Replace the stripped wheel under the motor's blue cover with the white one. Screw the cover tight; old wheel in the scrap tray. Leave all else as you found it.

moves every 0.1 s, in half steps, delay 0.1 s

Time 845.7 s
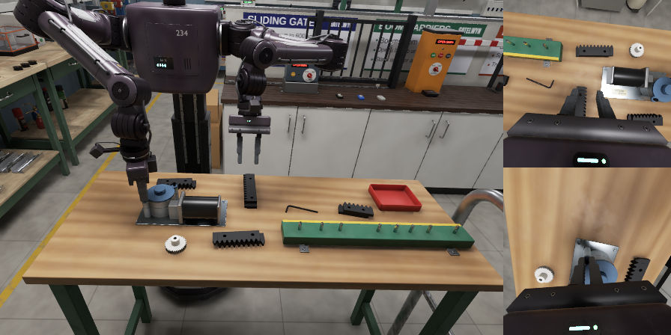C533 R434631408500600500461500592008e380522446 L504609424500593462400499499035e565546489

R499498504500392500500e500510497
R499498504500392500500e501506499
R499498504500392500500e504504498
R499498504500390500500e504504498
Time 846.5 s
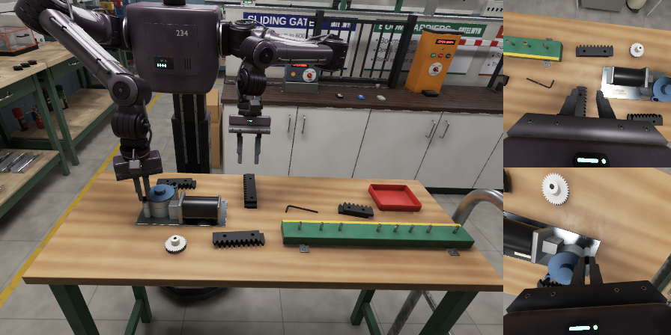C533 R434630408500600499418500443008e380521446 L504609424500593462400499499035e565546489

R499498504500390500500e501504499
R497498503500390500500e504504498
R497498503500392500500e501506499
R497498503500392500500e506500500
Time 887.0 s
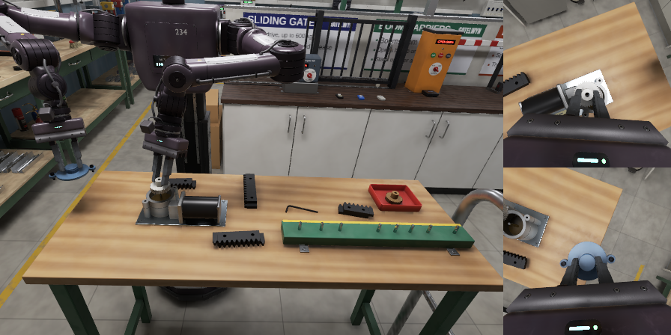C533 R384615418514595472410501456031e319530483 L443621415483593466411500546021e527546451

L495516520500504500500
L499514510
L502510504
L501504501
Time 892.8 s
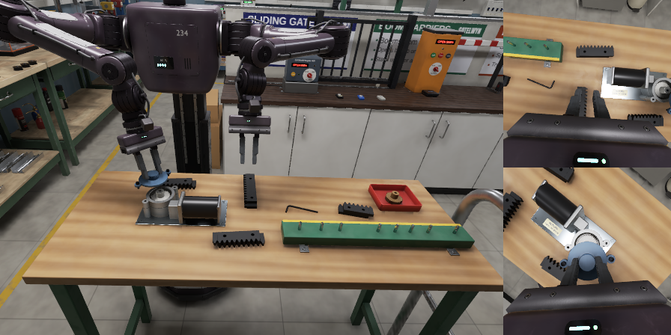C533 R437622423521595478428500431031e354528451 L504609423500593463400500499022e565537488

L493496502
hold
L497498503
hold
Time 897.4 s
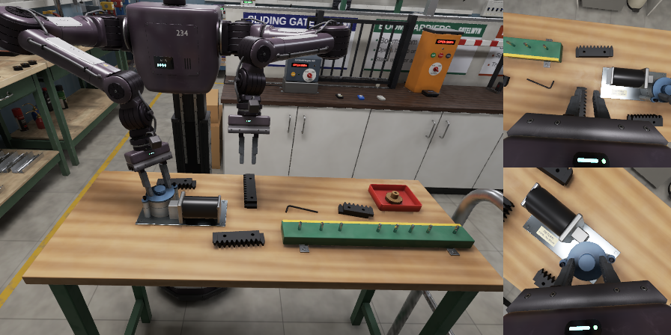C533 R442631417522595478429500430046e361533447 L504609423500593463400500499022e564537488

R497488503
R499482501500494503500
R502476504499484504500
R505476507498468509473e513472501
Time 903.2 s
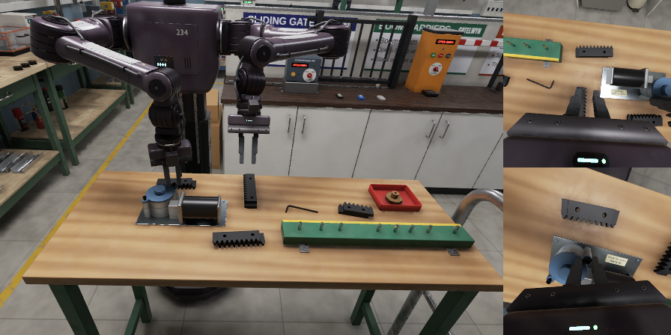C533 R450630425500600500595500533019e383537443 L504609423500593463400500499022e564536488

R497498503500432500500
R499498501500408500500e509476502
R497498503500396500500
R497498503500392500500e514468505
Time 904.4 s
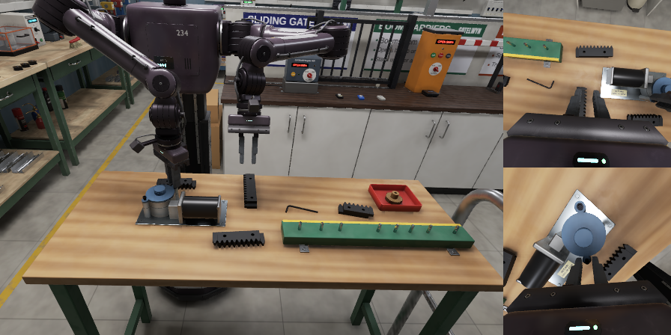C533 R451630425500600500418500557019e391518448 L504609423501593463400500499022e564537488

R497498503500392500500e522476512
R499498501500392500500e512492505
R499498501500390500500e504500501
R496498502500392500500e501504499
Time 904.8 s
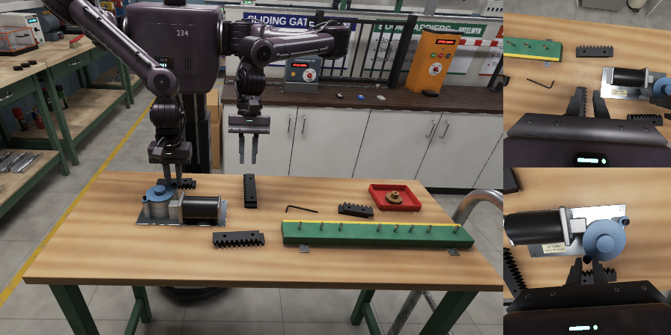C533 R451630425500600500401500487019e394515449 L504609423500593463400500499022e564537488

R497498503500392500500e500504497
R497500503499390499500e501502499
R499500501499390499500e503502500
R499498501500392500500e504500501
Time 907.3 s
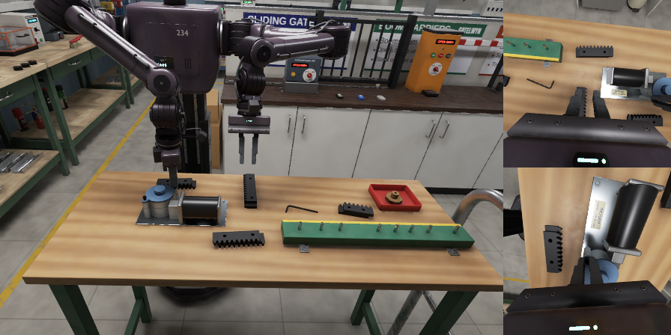C533 R450630425499600500516500401009e391520447 L504609423500593463400500499022e564536488

R499498501500608500500
R499498501500610500500
R499498501499610499500
R499498501499610499500
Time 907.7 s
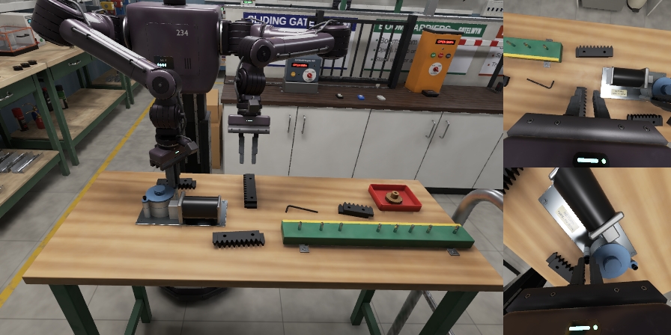C533 R450630425499600500430500429009e386529444 L504609423500593463400500499022e564536488

R499498501500608500500
R499498501500608500500e499512499
R499498501499608499500e503504500
R499498501499610499500e503502500
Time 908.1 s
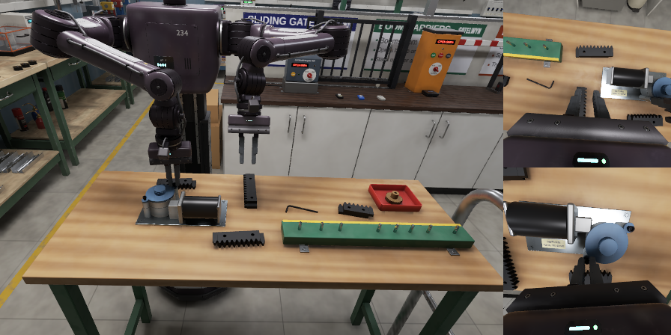C533 R450631425500600500400500493008e384533444 L504609423501593463400500499022e564537488

R497498503500610500500e503502500
R497498503500608500500e503500500
R497498503500608500500e503500500
R497498503500610500500e506500500
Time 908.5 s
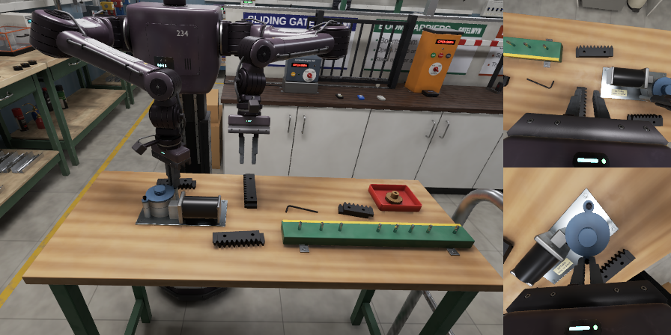C533 R450631425500600500428500569008e384534444 L504609423500593463400500499022e564537488

R497498503500610500500e503502500
R497498503500608500500e503502500
R497498503500608500500e506502500
R497498503500610500500e506502500
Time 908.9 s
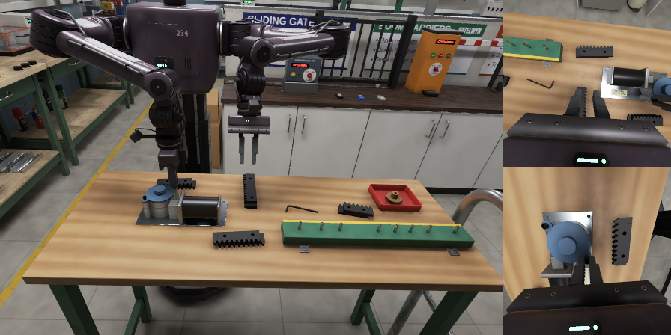C533 R451631425500600500502500600008e384534444 L504609423501593463400500499022e564537488

R497498503500610500500e503502500
R497498503500608500510e503504500
R497498503500598500500
R497498503500582500500
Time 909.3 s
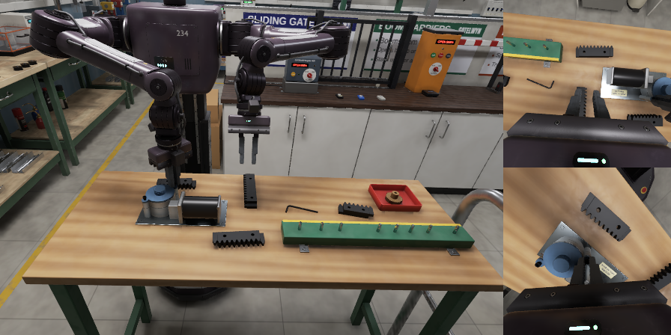C533 R450631425500600500575500566008e384534444 L504609423501593463400500499022e564537488

R497498503500548500500
R497500503500510500500
R499500501500468500500e510488501
R499500501500432500500
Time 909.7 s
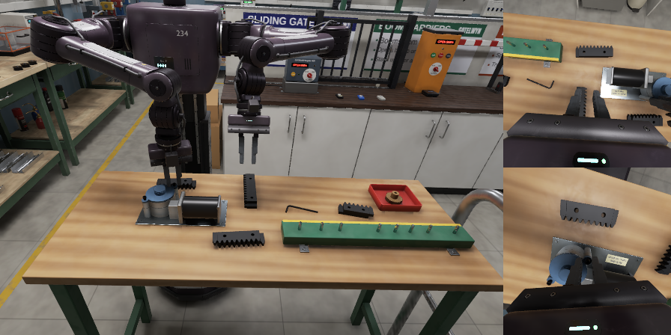C533 R450631425500600500594500533018e383537443 L504609423501593463400500499022e564537488

R499498501500408500500
R497498503500396500500e513472504
R497498503500392500500
R497498503500390500500
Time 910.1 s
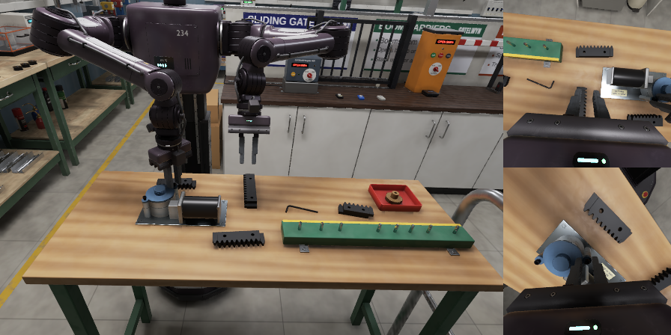C533 R450631425500600500556500583018e385531444 L504609423500593463400500499022e564537488

R499498501501390499500e517468508
R499498501501392499500
R499498501499392499500
R497498503499392499500e523470510
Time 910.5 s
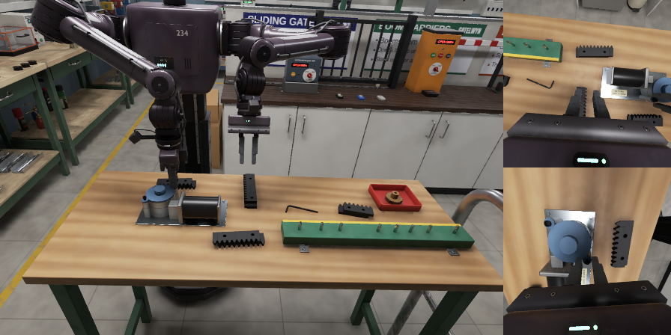C533 R450631425500600500466500594018e389523446 L504609423501593463400500499022e564537488

R497498503500392500500
R497498503500390500500
R497498503500390500500e527470514
R499498501500392500500e519482509
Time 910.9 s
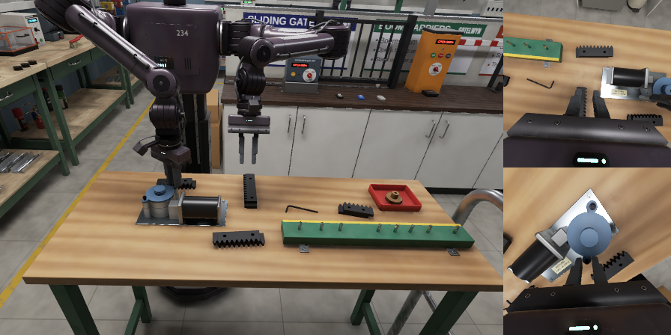C533 R450631425500600500407500538018e394515449 L504609423501593463400500499022e564537488

R499498501499392499500e506498503
R497500503499392499500e503502500
R496500502500392500500e503502500
R499498501500390500500e504504498
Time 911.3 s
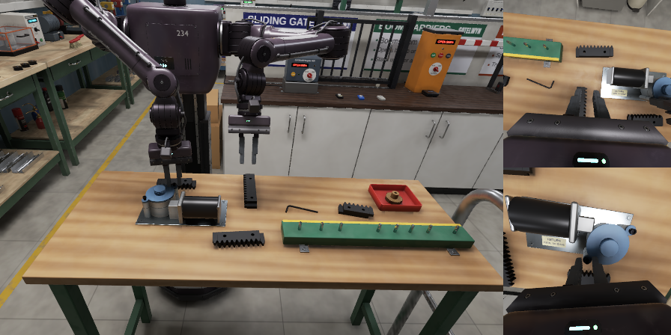C533 R450631425500600500410500457018e395514450 L504609423501593463400500499022e564537488

R499498501500390500500e500506497
R499498501500390500500e503502500
R497500503500392500500e504500501
R497498503500392500500e501504499
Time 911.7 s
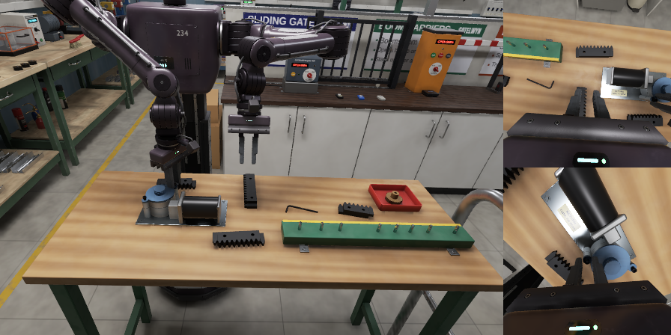C533 R450631425500600500471500404018e395514450 L504609423501593463400500499022e564537488

R497498503500390500500e500504497
R499500501500390500500e503502500
R499500501500392500500e506502500
R499498501500394500482e501504499
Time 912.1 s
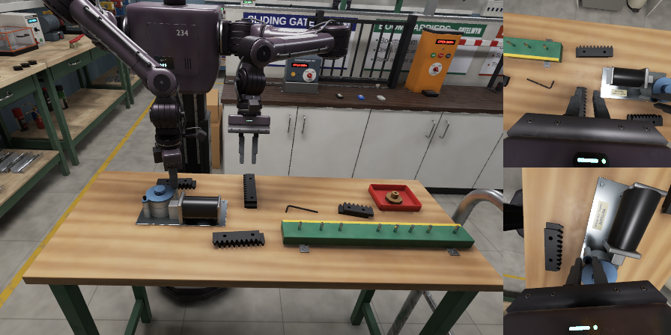C533 R450631425500600500542500409018e395514450 L504609423501593463400500499022e564537488

R499498501500402500500
R497498503500418500500
R497498503500452500500
R497498503500484500500
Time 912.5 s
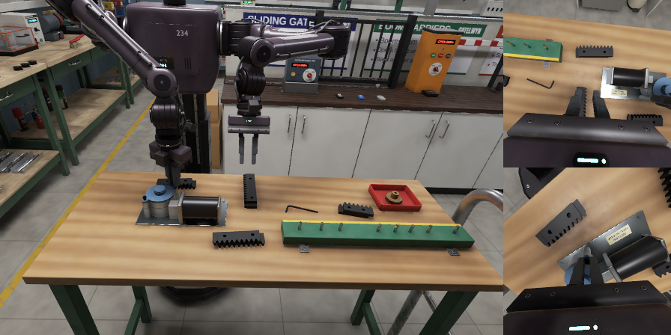C533 R450631425500600500593500464009e397512451 L504609423501593463400500499022e564537488

hold
hold
hold
hold
R499498504500534500500
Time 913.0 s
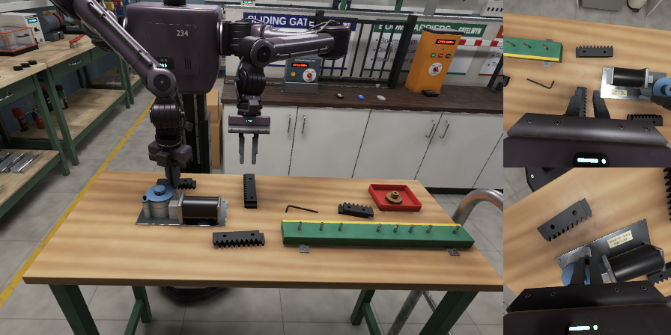C533 R450631425500600500594500467008e397512451 L504609423501593463400500499022e564537488

R499498504500572500500
R499498504501592499500
R499498504501604499500
R499498504500608500500
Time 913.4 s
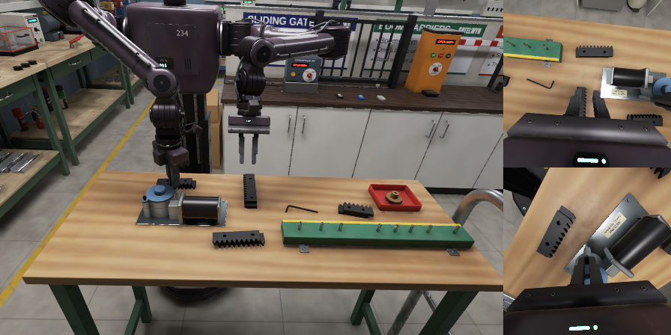C533 R450631425500600500555500416008e392517448 L504609423500593463400500499022e564537488

R500498503500608500500
R500498503499608499500
R499498501499608499500
R499498501500610497500
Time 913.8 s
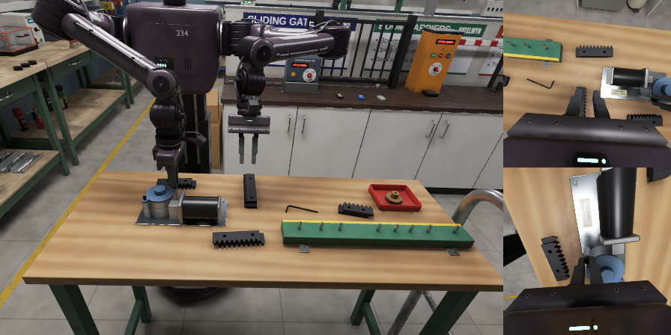C533 R450631425499600500475500403008e388525445 L504609423500593463400500499022e564537488

R499498501501610499500
R499498501500608500500
R499498501500610500500
R499498501499610499500e494520497
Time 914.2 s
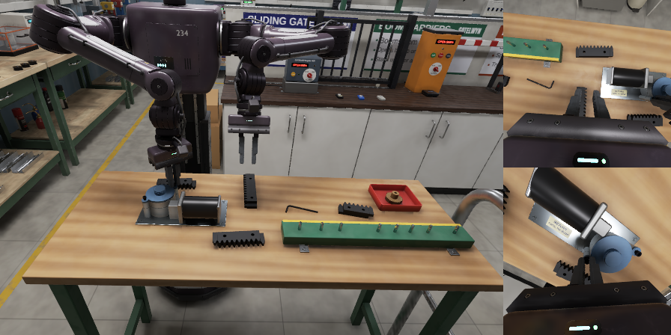C533 R450631425500600500412500453008e384533444 L504609423500593463400500499022e564537488

R499498501499610499500e503504500
R499498501500608500500e506500500
R499498501500608500500e506502500
R499498501500608500500e503502500
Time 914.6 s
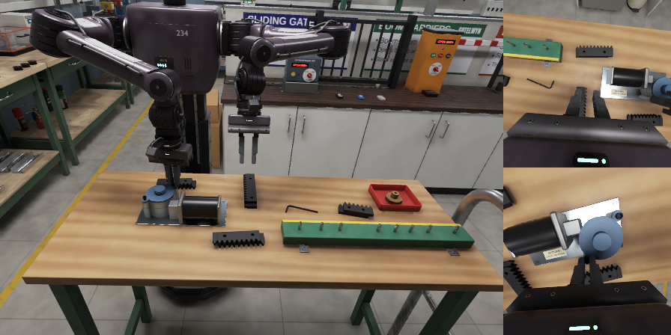C533 R451631425500600500403500524008e384533444 L504609423500593463400500499022e564537488

R499498501500610500500e503504500
R497498503500610500500e506500500
R497498503500610500500e501508499
R497498503500610500500e506502500
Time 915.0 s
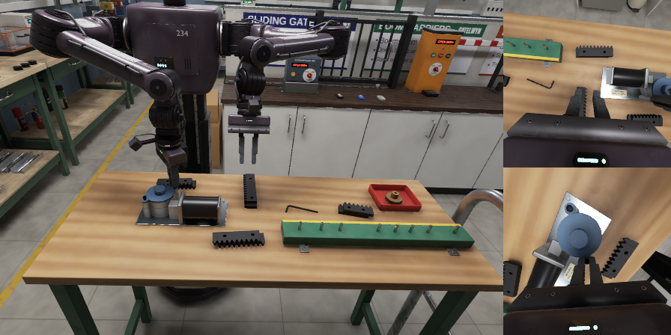C533 R451631425500600500453500588008e384534444 L504609423500593463400500499022e564537488

R497498503500608500500e503500500
R497498503500608500500e503500500
R497498503500608500500e507494501
R497498503500610500500e503502500
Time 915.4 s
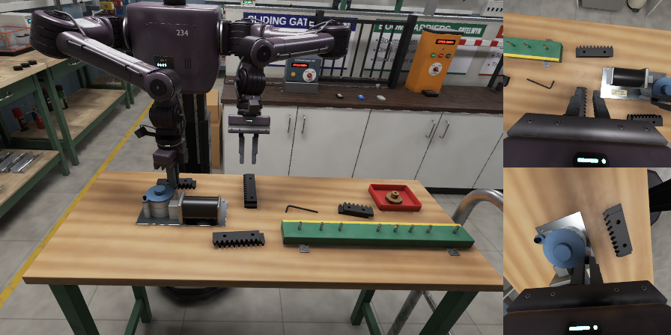C533 R451631425500600500533500594008e384534444 L504609423500593463400500499022e564536488

R497498503500608500510e501512499
R497498503500598500500e501512499
R497498503500582500500
R497498503500548500500
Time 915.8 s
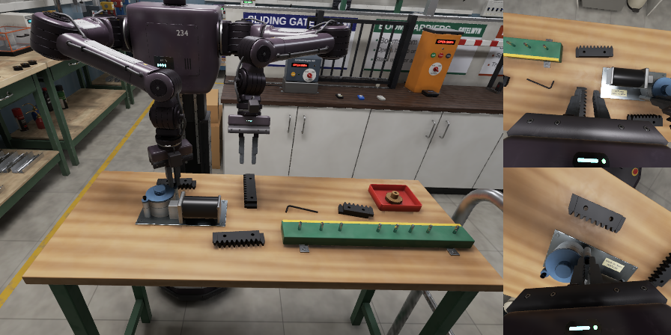C533 R451631425500600500589500545008e384535443 L504609423500593463400500499022e564537488

R497498503501510499500
R497498503501468499500
R497500503500432500500
R499500501500408500500e516472504
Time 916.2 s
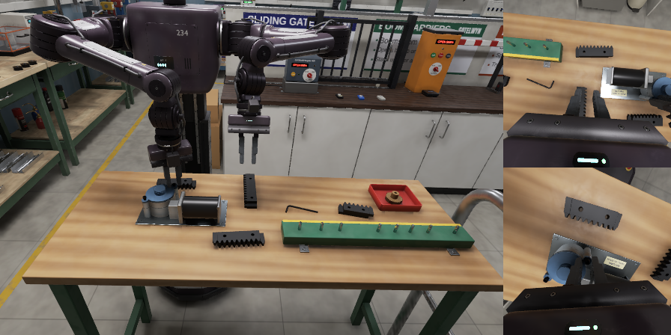C533 R450631425500600500583500555018e384535443 L504609423501593463400500499022e564537488

R499498501500396500500
R499496501499392499500
R499498504499390499500e516468506
R497500503500390500500
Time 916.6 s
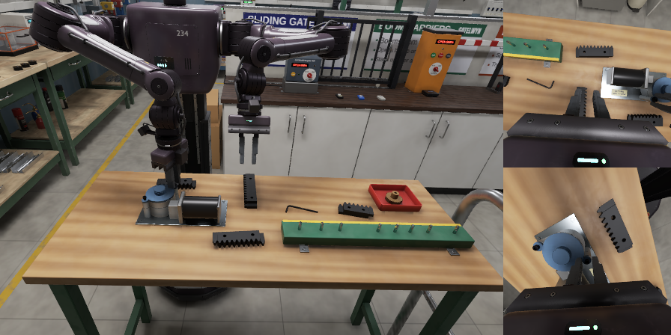C533 R451631425500600500527500596018e385530444 L504609423500593463400500499022e564537488

R499498501500392500500
R499498501500392500500e522470509
R497498503500392500500
R497498503500390500500
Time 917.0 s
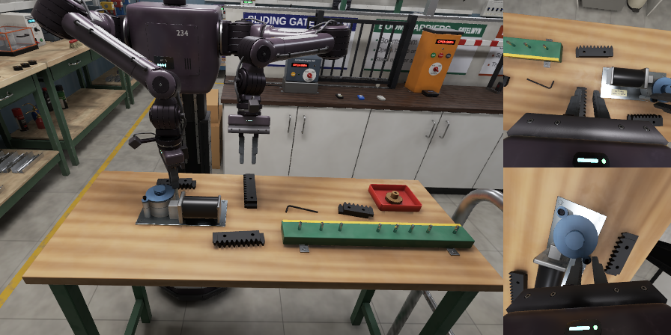C533 R451631425500600500439500579018e390521447 L504609423500593463400500499022e564537488

R499498501499390499500e525468515
R499498501499392499500
R497498503500392500500e513488507
R497498503500392500500e504504498
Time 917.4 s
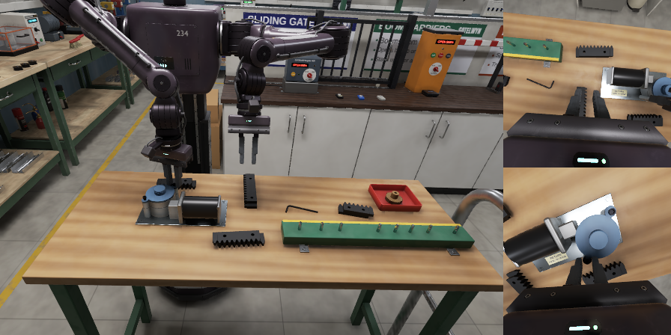C533 R451631425500600500402500518018e394515449 L504609423501593463400500499022e564537488

R497500500500390500500e500506497
R497500500500390500500e503502500
R499498501500392500500e503500500
R497498503500392500500e501502499
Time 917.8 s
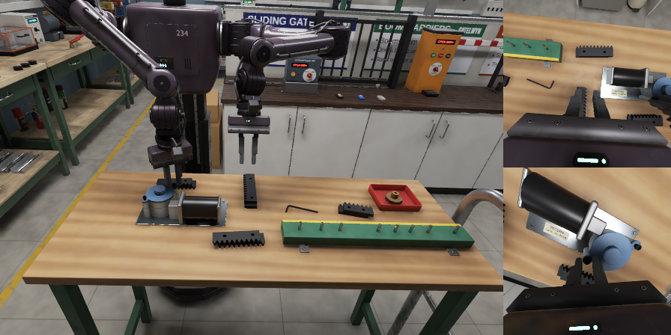C533 R450631425500600500427500432018e394515449 L504609423501593463400500499022e564537488

R497498503500390500500e501504499
R499498501500390500500e503502500
R499498501500392500500e503502500
R499500501500392500500e501504499
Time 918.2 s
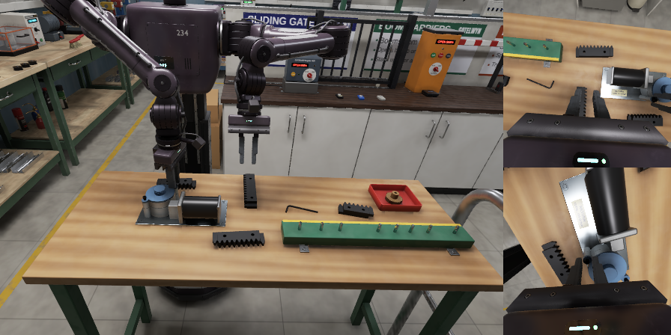C533 R450631425499600500502500400018e395515449 L504609423500593463400500499022e564537488

R497500503501390499500e499504499
R497498503501390499500e501498501
R497498503500394500482e504500501
R499498501500404500500
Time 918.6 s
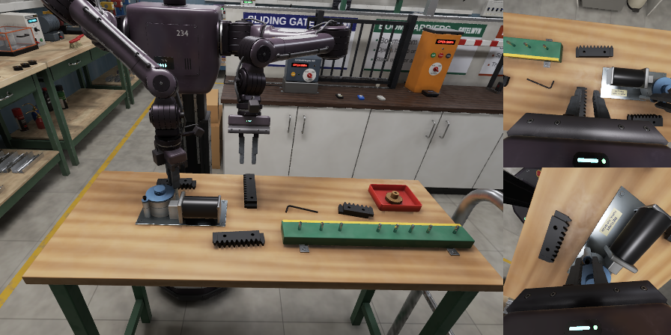C533 R450631425500600500575500433018e394515450 L504609423501593463400500499022e564537488

R499498501500418500500
R497498503500452500500
R499498504500484500500
R497500503
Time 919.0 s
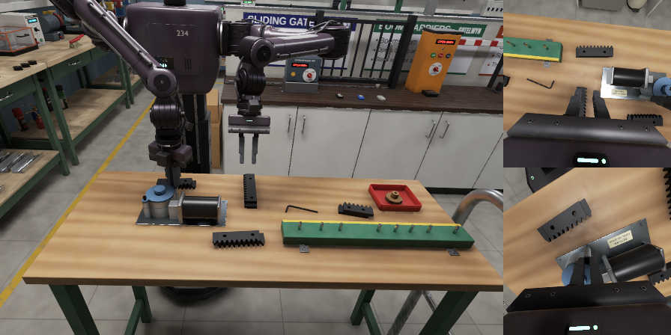C533 R450631425500600500594500467009e397512451 L504609423500593463400500499022e564537488

hold
hold
hold
R497500503500534500500
R497500503500572500500
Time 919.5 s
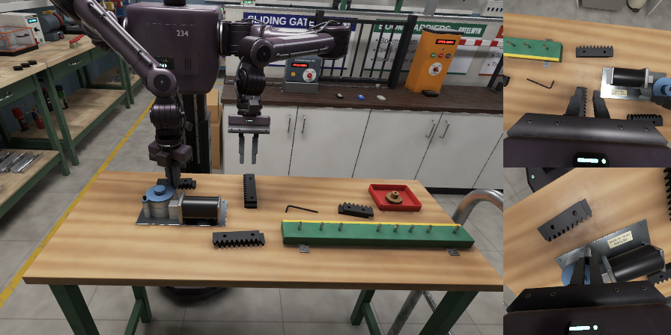C533 R450631425500600500591500458009e396513451 L504609423500593463400500499022e564537488

R497500503500594500500
R497500503499604499500
R497500503499608499500
R497500503500608500500
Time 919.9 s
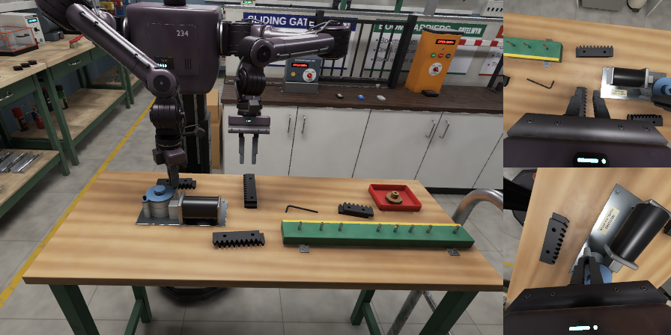C533 R450631425500600499536500407009e391519447 L504609423500593463400500499022e564537488

R499500501501608499500
R499500501501610499500
R499500501500610500500
R499500501500610500500
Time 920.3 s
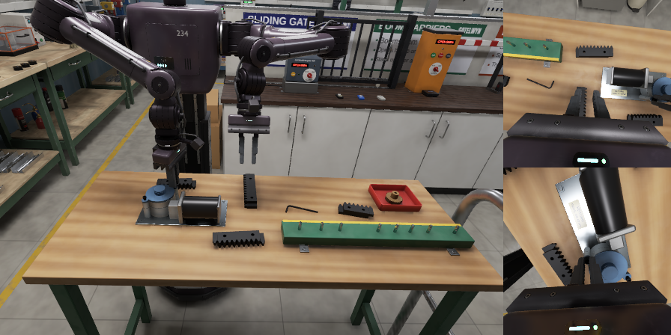C533 R450631425500600500456500410009e387527445 L504609423501593463400500499022e564537488

R499500501500610500500
R499500501500608500500
R499500501500608500500e493522496
R499500501499608499500e499506499
